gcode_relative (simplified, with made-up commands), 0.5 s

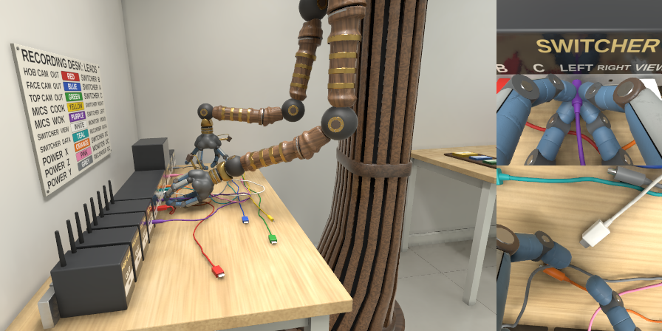R 583 -251 55, 0 0 -100, 45 89 0, 30, tips 0 -25 163, 146 0 157, 0 25 163, -146 0 158. L 668 141 41, 90 18 -40, 41 -64 65, 5, tips 0 12 178, 16 -2 176, 0 -12 178, -9 0 177. Base. Camera 303 1178 436, 6 -97 -25, -100 -5 -3

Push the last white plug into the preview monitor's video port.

T1 G91 G1 X0.3 Y-0.1 Z-0.3 A0.0 B0.0 C0.0 S30.7
T2 G91 G1 X1.6 Y0.1 Z-0.2 A0.0 B0.0 C0.0 S0.0
T2 M100 (index) -1.0 -0.8 0.0
T2 M100 (middle) -1.0 0.1 0.0
T2 M100 (ring) 0.3 -1.0 0.7
M100 (base) -0.4 -0.1 0.0
